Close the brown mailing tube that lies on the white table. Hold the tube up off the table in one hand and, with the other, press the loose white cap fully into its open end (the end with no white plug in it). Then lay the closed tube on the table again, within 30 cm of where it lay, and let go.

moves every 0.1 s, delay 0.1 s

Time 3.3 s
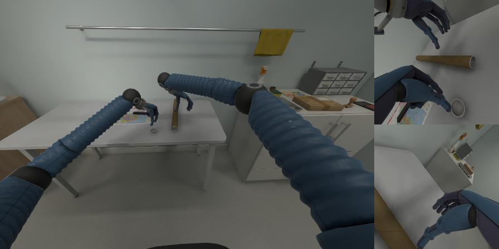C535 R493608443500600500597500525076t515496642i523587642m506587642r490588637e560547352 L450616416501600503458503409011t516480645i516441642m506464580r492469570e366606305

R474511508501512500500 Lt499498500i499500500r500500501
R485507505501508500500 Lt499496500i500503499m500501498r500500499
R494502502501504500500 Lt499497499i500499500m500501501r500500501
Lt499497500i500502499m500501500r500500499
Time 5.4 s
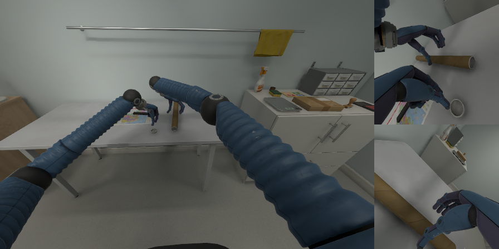C535 R480615448500600500600500505076t515496642i523587642m506587642r490588637e532555348 L451617416501600503458503409007t517475644i515441642m506465581r492468570e366607305

R502524498 L500523499e500510494
R501523498 L501519499e500508495
R501520497 L501515499e501508496
R502515497 L501511499t499502499e502507497
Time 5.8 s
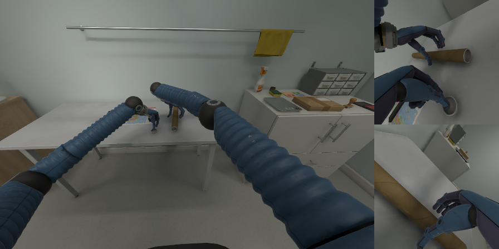C535 R480625448500600500600500505076t515496642i523587642m506587642r490588637e531561347 L451627416501600503458503409007t517475644i515441642m506465581r492468570e366610302

R503509498 L501505499
R502505498 L501501499
hold
Lt498502499
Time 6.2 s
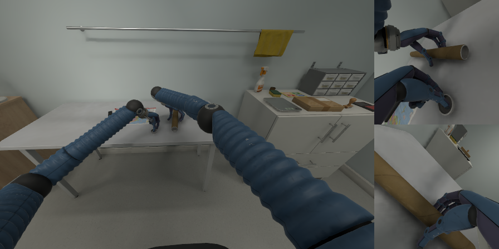C535 R480631448500600500600500506076t515496642i523587642m506587642r490588637e530564347 L451631416501600503458503409006t516475644i515441642m506465581r492468570e366612301

Lm500501501
Rt500503501i500497500m500496500r500497500 Lt499497498i500504500
Rt500505501i500495500m500495500r500495500 Lt499495498i499505500
Ri500495500m500495500r500495500 Lt499495498i499506500m500500501
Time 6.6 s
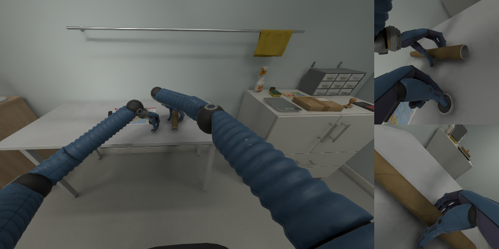C535 R480631448500600500600500506073t515498642i523585642m506585642r490586637e530564347 L451631416501600503458503409001t516471644i515443643m506465581r492468570e366612301

Rt500504501i500495500m500495500r500495500 Lt499496498i500501499
R502498497t500504501i500495500m500495500r500495500 Lt499500499i501503499
Rt500504501i500495500m500495500r500495500 Lt499496499i501507497m500501498r500500499
Ri500495500m500495500r500495500 Lt499492499i501512496m500500497r500500496
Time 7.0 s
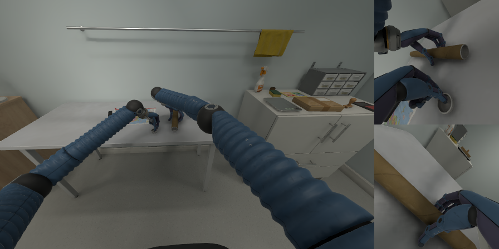C535 R481631448500600500600500505061t515503644i523578642m506578642r490580637e530564347 L451631416501600503458503409000t517463643i515445642m506465582r492468570e366612301

Rt500503500i500495500m500495500r500495500 Lt499489498i501514494m500500496
Rt500503500i500495500m500495500r500495500 Lt499489499i501512495m500500496r500500496
Rt500504500i500495500m500495500r500495500 Lt500487499i502514495m500500496r500499496
Rt500499500i500498500m500499500r499500500 Lt500488499m500500496
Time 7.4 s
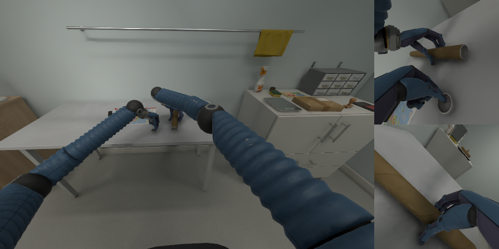C535 R481631448500600500600500506053t515505643i523572642m506572642r490574638e530564347 L451631416501600503458503409000t516461643i515447642m506464579r492468565e366612301

Rt500510502i500495499m500498499r500498499 Lr500499497
Rt500521503i499490497m500495498r500497499 Li502515494m501500496r500499497
Rt501529502i499486496m500493497r501496499
Rm500492497 Lm500500496r500499497
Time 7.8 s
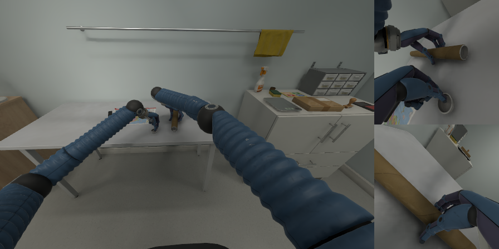C535 R480631448500600500600500506047t515509645i523571642m506572642r489573637e530564347 L451631416501600503458503409000t517460643i515448643m507464578r492467561e366612301

Ri498484495m500491497r500495499
Rm500490497 Lm500500496r499498498
hold
hold
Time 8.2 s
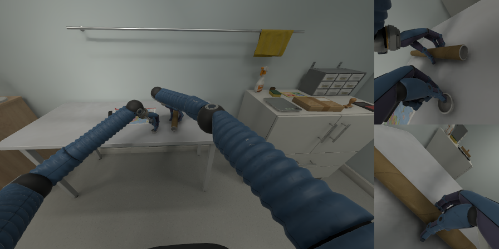C535 R480631448500600500600500506045t515511645i522571642m506571642r489573637e530564347 L451631416501600503458503409000t517460643i515448643m506464577r491465558e366612301

R502493498 L501493499
R502487498 L501486499
R503476497500499500500 L501475500500500499500
R505469496500497500500 L502467499500499497500
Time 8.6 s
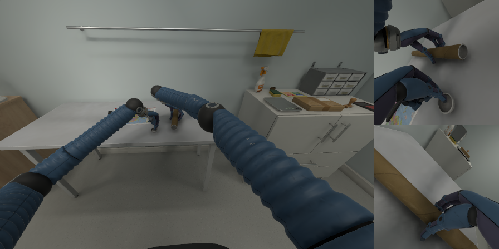C535 R481628448500600500600500506045t516512645i522571642m506571642r489573637e531563347 L451628416502600503458503409000t517460643i515448643m506464577r491464558e366611302

R511468495501494501500 L503465499500497494500
R516475494501490502500 L504469499499496491500
R522482493502486502500t499522500m500491497 L504473499498495487500
R526488492502483503500 L504476499498494484500
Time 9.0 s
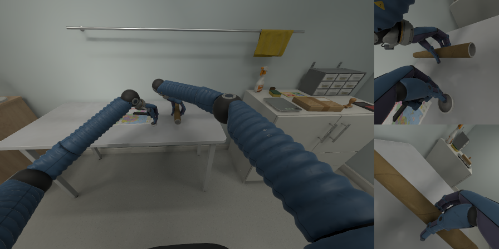C535 R485617447499600501598501517045t516512645i522571642m506571642r489573637e545555350 L452614416512599502462507408000t517460643i515448643m506464577r491464558e366608304

R528490492502482503500 L504478499498493483500
R528490491501482503500 L505479498498492483500
R528491490501482503500 L505480498498492483500e501510495
R529491491502482503500 L505481498497493483500e501510495
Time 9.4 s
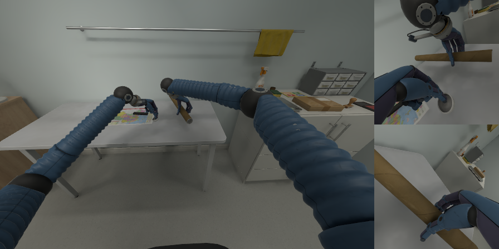C535 R496613443495600503590503543045t515511645i522571642m506571642r489573637e571550353 L455605416537593502475512404000t517460643i515448643m506464577r491464558e366612302

R529491492502481503500 L506481498497493483500
R529492492502481503500 L506480498498493483500
R528492492502482503500e545504491 L506480498498493482500
R528491492502482503500 L506481498498493482500
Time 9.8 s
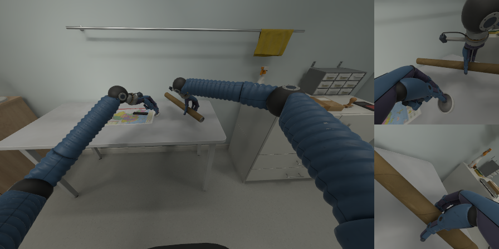C535 R508610440490599504575505566045t515511645i522571642m506571642r489573637e594547350 L458597415559581504489513402000t517460643i515448643m506464577r491464558e366616299

R528492492501482503500 L506482498498493483500
R529491493502482503500 L506481498498493483500
R528491492502481503500 L507481497498493483500
R529491492502481503500 L507481497498493483500
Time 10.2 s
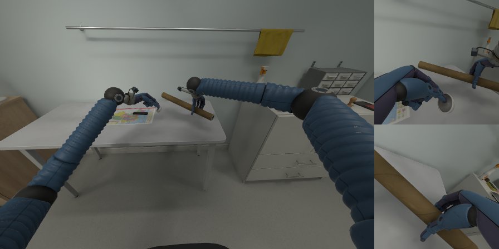C535 R519607438486599503554505584045t515511645i522571642m506571642r489573637e614547344 L461588415577563509502511401000t517460643i515448643m506464577r491464558e368622296

R528491492502482503500 L507482497498493482500
R528492493502482503500 L507482497498493482500
R528492493502481503500 L507483498497493483500
R528492493502481503500 L507483498498493485500
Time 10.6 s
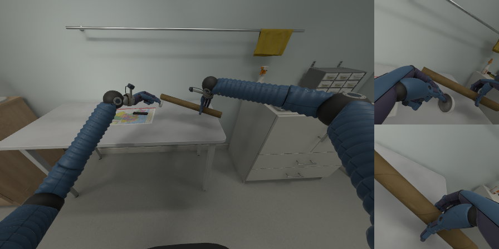C535 R531605435482598501528504596045t515511645i522571642m506571642r489573637e631548336 L464580415589542516515506401000t517460643i515448643m506464577r491464558e372630294

R528492492501482503500t499521501m500491498 L506486497499494488500
R528492492501482503500 L504489498499496490500
R528491493502482503500 L502494499499498494500
R527492493502482503500
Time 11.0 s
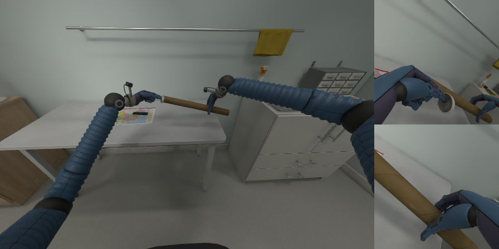C535 R542602432478598498500502600044t514513646i522571642m506571643r489573637e645550327 L467574415594527522523500403000t517460643i515448643m506464577r491464558e378636293

R523492493502483503500 L500497498
R520492494501486503500
R514494495501490502500
R508496497501494501500e504501496
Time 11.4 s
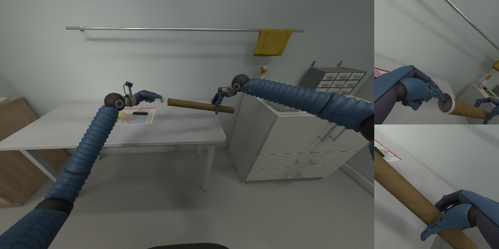C535 R552599429475597495478499597044t514513646i522571642m506571643r489573637e655552319 L467574415594526522523500403000t517460643i515448643m506464577r491464558e378637293

R503497498500497501500
hold
hold
hold
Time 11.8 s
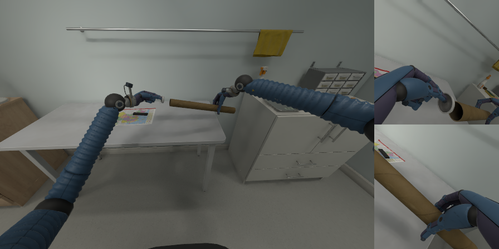C535 R553600429474597494474499596044t514513646i522571642m506571643r489573637e657553318 L467574415594526522523500403000t517460643i515448643m506464577r491464558e379637293

L499498499
hold
R498498499
R497498500 L498498499
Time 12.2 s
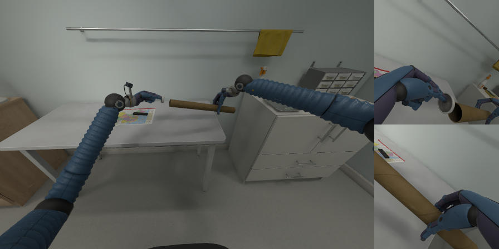C535 R553599429474597494474499596044t514513646i522571642m506571643r489573637e657553318 L467574415594526522523500403000t517460643i515448643m506464577r491464558e378637293

R497497500t501519500i499484496 L497498499
hold
hold
R499498499
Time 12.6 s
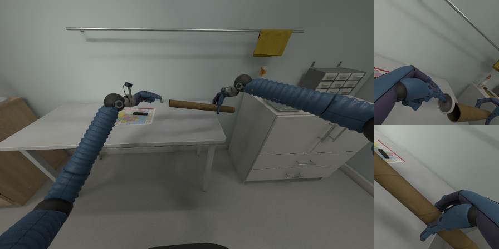C535 R553599430475597494474499596044t515512646i523571643m506571643r489573637e656553318 L466574415594526522523500403000t517460643i515448643m506464577r491464558e378637293

L500499498
L502501498500500499500
L504503498501499498500
L508507497501499497500
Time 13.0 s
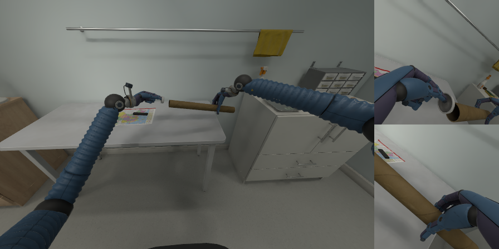C535 R553599430475597494474499596044t515512646i523571643m506571643r489573637e656553318 L467575415594525523523500403000t517460643i515448643m506464577r491464558e378638293

L512511496501499496500
L512510497501499496500
L511508498501499497500
L509505499501500498500
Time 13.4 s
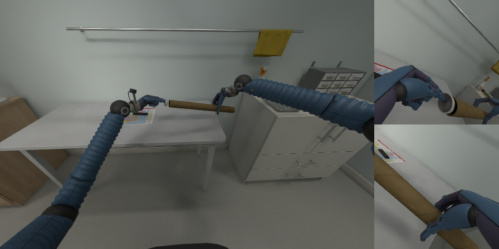C535 R553599430474597494474499596044t515512646i523571643m506571643r489573637e656553318 L472579414595520524525500403000t517460643i515448643m506464577r491464558e383643290

L506502500
Rt500520500r501496500 L504500500
hold
hold
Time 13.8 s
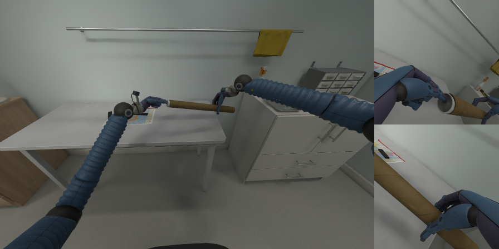C535 R553599430475597494474499596045t515511645i523571643m506571643r490573638e656553318 L474581414595519524525500403000t517460643i515448643m506464577r491464558e386645290

L500498499t501488499m500500496
hold
hold
Lt500490499i501512495
Lt500496499i501505498m500500499
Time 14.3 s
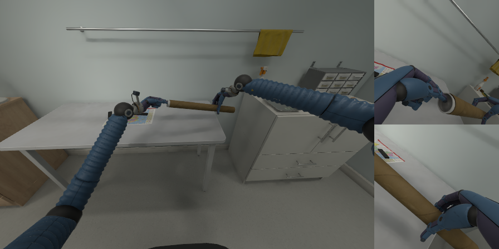C535 R553599430475597494474499596045t515511645i523571643m506571643r490574638e656553318 L475581414595519524525500403000t517460644i515448643m506465575r491464558e386645290

Lt500501500i501500500m500500501
Li500499500
hold
Lt499501500i500500499m500500499
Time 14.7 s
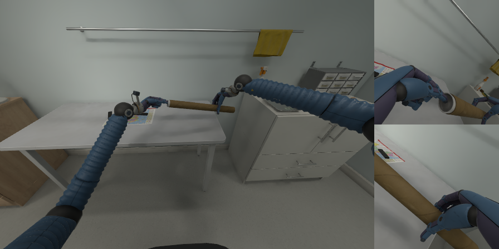C535 R553599430474597494474499596045t515511645i523571643m506571643r490574638e656553318 L475581414595519524525500403000t518462644i516446643m506465577r491464558e386645290

Lt499503501i500498500
Lt498509501i500494499m501500500r500501502
Lt498515501i500492499m500500502r500502506
Lt498512500i500495500m500500503r500502506
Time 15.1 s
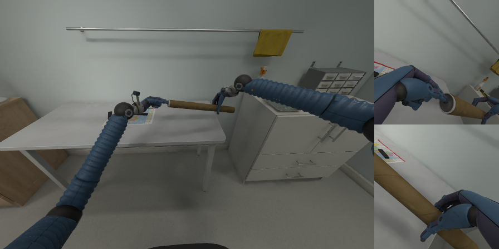C535 R553599430474597494474499596045t515511645i523571643m506571643r490574638e656553318 L475581414595519524525500403000t518464644i516443643m506465577r491465558e386645290

Lt498507500i500500501r501501507
L499498500i499503500r501502506
Rt502520501i499485496m499492498r500495499 Lm500499501r500502505
L499497501r500501503
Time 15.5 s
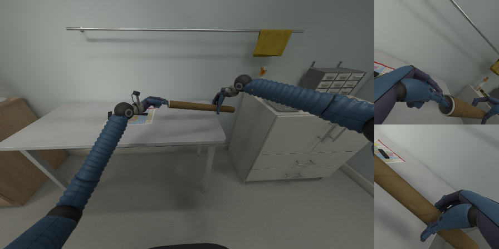C535 R553599430475597494474499596045t515511645i523571643m506571643r490574638e656553318 L475581414595519524525500403006t517474645i515440643m506467579r491467567e386645290

L499496501t498502499i500501500m500499502
hold
L500497500t499501499
Lt499502499
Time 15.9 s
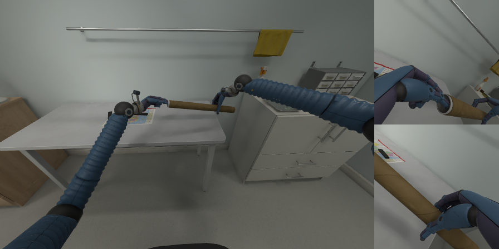C535 R553599430474597494474499596044t516512646i523571643m505571643r490573638e656553318 L475580415595519524525500403005t516474644i515440642m506467580r491468570e386645291

L501498500
Rt499519500i499484495 L504499500t498504499
L507500501t498505499m500499502
L510501501t498506499
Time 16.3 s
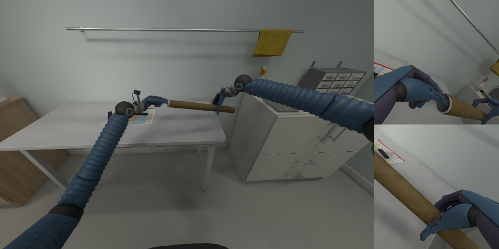C535 R553599430475597494474499597044t516512645i523571643m505571643r490573638e656553318 L475580416595519524525500403004t516473644i515440642m506466580r491468570e387645291

L512502502
L513502502t497506499
L514502502t497507499
L513503501
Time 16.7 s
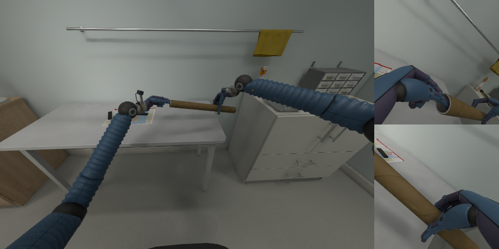C535 R554600430475597494474499597045t512511645i523571643m505571643r490573638e656553318 L479581417595519524525500403005t516474644i515440642m506466580r491468570e389645293

Rt506520501i499485496m501493497 L512503501t498507498
hold
Lm499499502
Rt505524501i499484495m501492497r500495498
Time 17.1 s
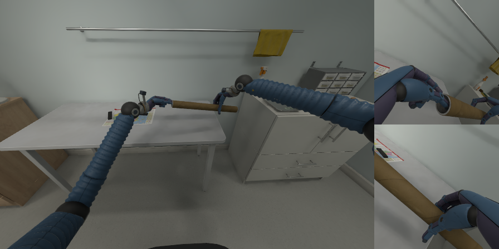C535 R554600430474596494475499597044t510512645i523571643m505571643r490573638e656553318 L481581417595519524524500403006t515474644i515440642m506467581r491468570e391646293

Lt498508498
hold
R492496497 L507501500t498509498
R491495497 L508501500
R489495496 L510502500
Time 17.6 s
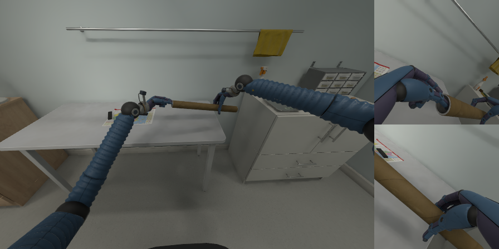C535 R554600430474596494475499597042t509514645i522571643m506571643r489573638e656553318 L481581417595519524524500403006t515475644i515440642m505466581r491468570e391646294

R486494496 L512503501
R489495496t502519498i499482495m500492498 L509501502t498508498
R489495496i499483496r500498500 L509501501i500501500
R489496496t502516498i499482496m500495499 L510501501
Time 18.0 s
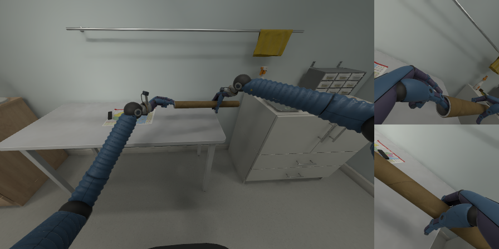C535 R551599429474596494475499597023t512526646i522565640m506561640r490568636e655553319 L484582418595519524524500403008t514477644i515440642m505467581r491468570e393646294

R487496496t504516499r500498500 L511502501t500506498
R487496496 L511501501t500505497m499498502
R487495495i499487497r500498500 L511501501t501505497
R488496495 L511501501t501505497m500499502
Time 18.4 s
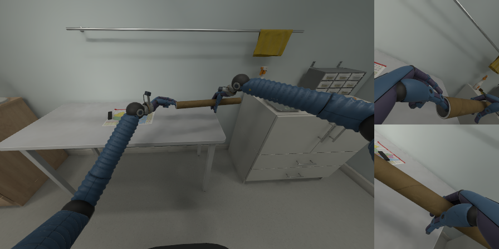C535 R548598429473596494475499597016t510528645i522562640m506556639r490566636e654552320 L487583419595519524524500403009t513477644i515440643m505466582r491468570e395646295

R489496495t506516499i499487497 L510501501
Lt501508498
Lt501509498
Lt501509498i500501500
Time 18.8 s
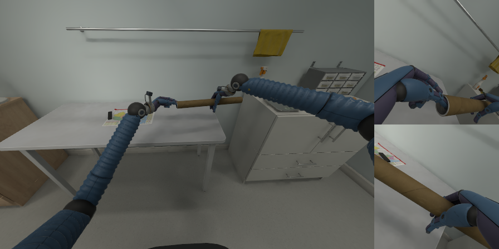C535 R547598428472596494476499597014t510530646i521562640m506556639r490565636e654552320 L488583419595519524524500403006t514474644i516440643m505466582r491468570e396647296

Lt501508498
hold
L503499498
L497498497t502507498e497501499
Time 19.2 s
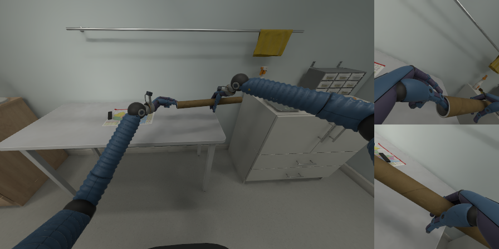C535 R547598428472596494475499597014t510530646i521562640m506556639r490565636e654552320 L488583419595519524524500403008t514476644i516440643m505466582r491468570e396646296

L485496494e488499495
L472494492e480498491
R497498499 L462491490t499505498e475495487
R498499499500500498500t501514499r500499500 L458490489t499501498m499499501e471494485
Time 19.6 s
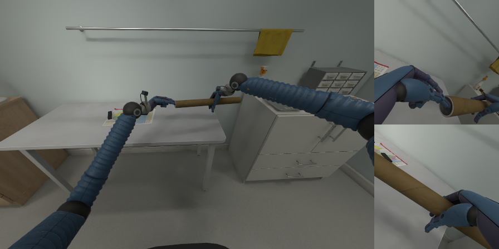C535 R545597428473596494474499597014t513530646i522562640m506556639r490565636e653552320 L481581417595519524524500403008t517476644i516440643m505466583r491468570e391645293

R495499501500503499500 L458489488t499501498e471493485
R491501503500507500500 L458490488t499502498e471493485
R484503507500512500500 L458490489i500502499
R479504509500515499500t501513498r500498500 L457490489t498505499
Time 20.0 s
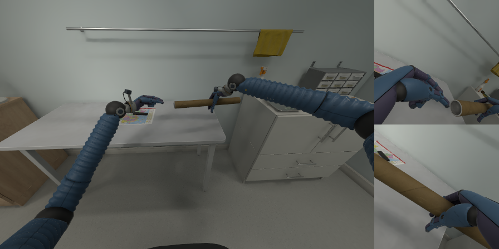C535 R544598429474597495479499598012t512531646i522561640m506556639r490564636e652552322 L464578412595519524525500403003t517471644i516440643m504466583r491468570e378643287

R476505510500517499500 L458491489
R475505510500519500500 L459490489i500501500
R475505511501519500500e470498521 L464491490t499505500
R475506511501519500500e468497521 L471492491i501501500
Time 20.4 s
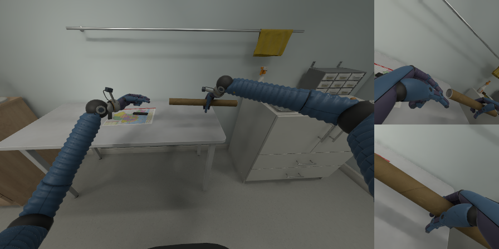C535 R534601434474597501504500600014t511530646i522561640m506556639r490563636e643551329 L446575408595519525525500403003t516472644i516441642m504466583r491468570e367639279

R476506511500519500500e465500522 L480494494m499499500
R476506511500519499500 L489496496i501501500
R476507511500518499500 Lt499501500i499501500
R476506511500518500500
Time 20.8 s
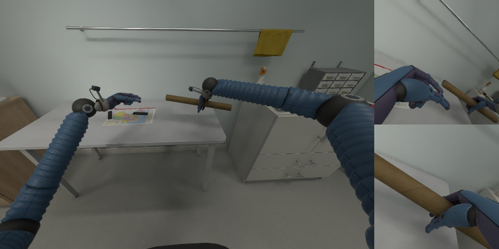C535 R524605439476597508532500595014t511530646i522561640m506556639r490563636e630549337 L437573405595519524525500403007t515475644i518441643m503465583r491468570e362637275

R476506511500519500500
R475505511500519500500 L501498499
R475505511500519499500 Li500501499
R476506511500519499500
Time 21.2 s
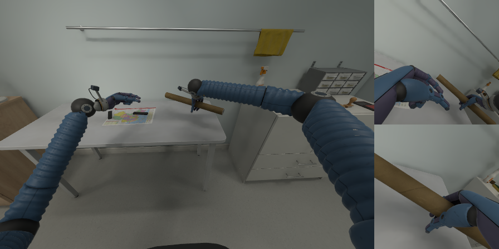C535 R513608444479597514556501583014t511530646i522561640m506556639r490563636e613550345 L437572405595519524525500403008t515476644i517440643m503465583r491468570e362636275

R476506511500519500500
R476506511500518500500
R475506511500518500500
R475506512501519500500
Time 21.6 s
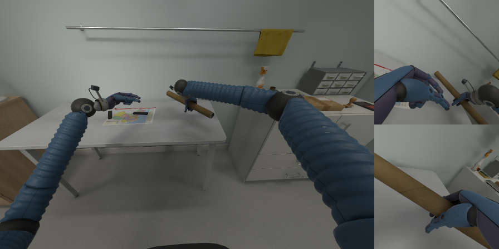C535 R503611450483597518577501564014t511530646i522561640m506556639r490563636e593552350 L437572405595519524525500403007t515476644i518441642m503465583r491468570e362636275

R476506512501519499500 Lm499500500
R476505512500519499500
R476505511500519500500 Li501500500
R475506511500518500500
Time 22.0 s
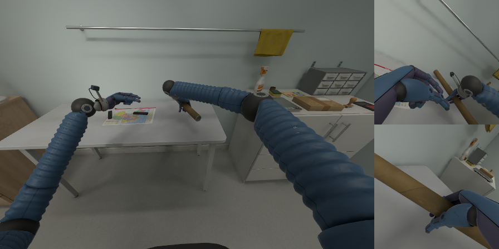C535 R492615456490597522592501539014t511530646i522561640m506556639r490563636e570555353 L437572405595519524525500403007t515476644i518441642m503465583r491468570e362636275

R477509511500517500500
R479511510501516500500
R484514507501513499500
R490517504501509499500t501514498i499489497
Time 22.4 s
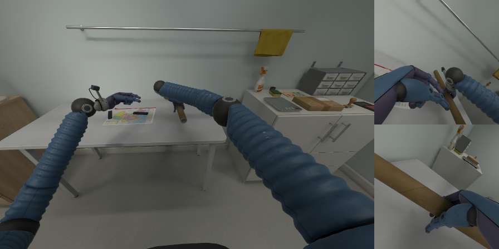C535 R482619461495597523599502514014t511530646i522561640m506556639r490563636e541559350 L437572405595519524525500403007t515476644i519441642m503465583r491468570e362636275

R496516501
R501513499501501500500
R503510497
R503508496 Li499500500
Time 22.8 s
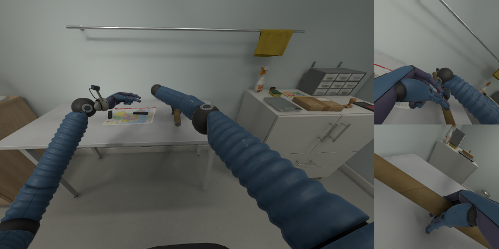C535 R479627463498597523600501506015t511529646i522560640m506556639r490563636e525564345 L438572405595519524525500403007t515476644i519441642m503465583r491468570e363636275

R502504496
R501502497t502513499i499491498
Rt501505499i500496499
Rt500499500i500501500r500501500
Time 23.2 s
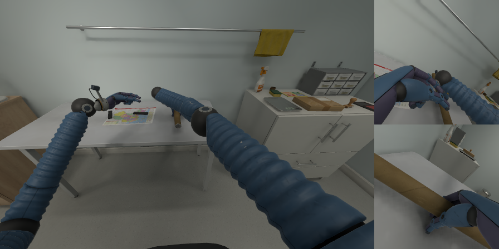C535 R479630463498597524600501506015t511529646i522561640m506556639r490563636e523566344 L438572405595519524525500403007t515476644i518441642m503465583r491468570e363636275

Rm500501500
Rt500501500m500502500r500501500
Rt500501500i500499500r500501500
Rt500499500i500501500m500503500r500503500 Lm499500501
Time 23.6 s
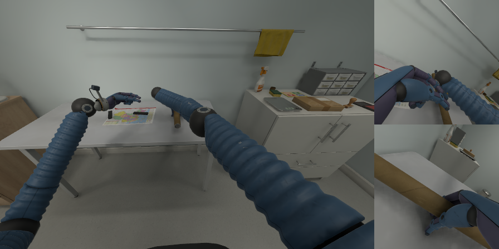C535 R479630463498597524600501506020t511525646i523563640m506557639r490565636e523566344 L438572405595519524525500403007t515476644i518441642m503465583r491468570e363636275

Rt501493500i500506500m500508501r500507500 Li500501500
Rt503485499i500512501m500512502r500510500
Rt504478497i500517501m500514502r500512501
Rt504477496i500518501m500514502r500511501
